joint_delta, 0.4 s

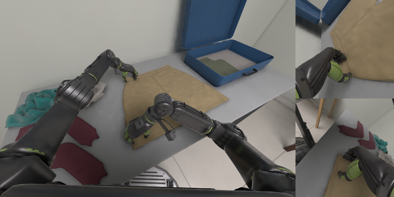R joints 44 19 -61 118 73 -83 -30, 274 46 776, 0 1 -100, -38 93 1, 50, tips 16 14 124, 21 79 125, 4 80 125, -12 80 122, -28 82 109. L joints 74 10 -51 24 81 -65 -64, 688 140 777, 8 4 -100, -45 89 0, 50, tips 15 -14 124, 21 -79 125, 3 -79 125, -12 -80 122, -27 -82 109. Torso joints 311. Base. Head 1 50. Camera 98 2 1275, 64 2 -77, 3 -100 0

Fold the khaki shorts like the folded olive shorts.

R508492489497486490511501t499500501i500500500m500500501r500500500l500500500 L487507512507510509486501t500500500i500498500m501499501r500500500l500501500 B500500500
